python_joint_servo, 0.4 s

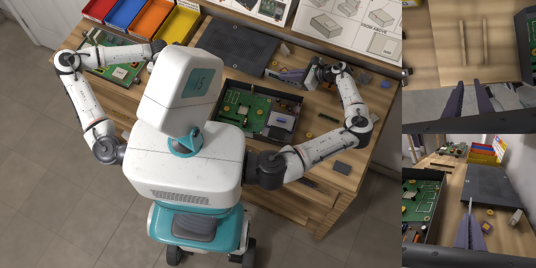R joints 75 57 -94 67 -31 56 -90, 580 -254 57, 26 78 -57, 95 -31 0, 4. L joints 112 40 -114 111 -77 76 51, 421 170 107, -1 0 -100, -25 -97 0, 26. Torso joints 378. Base. Camera -377 -226 1448, 42 17 -89, 17 -98 -10
right.servo_j([1.310, 0.987, -1.648, 1.168, -0.546, 0.975, -1.568])
right.gripper.move(0.004)
left.servo_j([1.946, 0.701, -1.986, 1.933, -1.352, 1.322, 0.889])
left.gripper.move(0.026)
torso.move(0.378)
base.move(0.000, 0.000, 0.000)

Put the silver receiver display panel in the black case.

right.servo_j([1.327, 0.997, -1.648, 1.183, -0.555, 0.979, -1.549])
right.gripper.move(0.000)
